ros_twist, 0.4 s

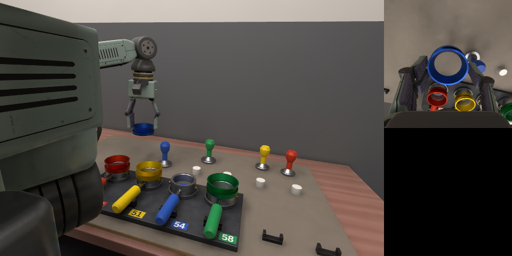R 690 132 147, 1 1 -100, 27 -96 0, 72. Base. Camera 78 -225 336, 92 27 -27, 30 -95 6

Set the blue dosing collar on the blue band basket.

twist: {linear: {x: -0.147, y: -0.199, z: 0.000}, angular: {x: 0.00, y: 0.00, z: 0.00}}
gripper: {position: 0.069}
cmd_vel: {linear: {x: 0.000, y: 0.000}, angular: {z: 0.000}}
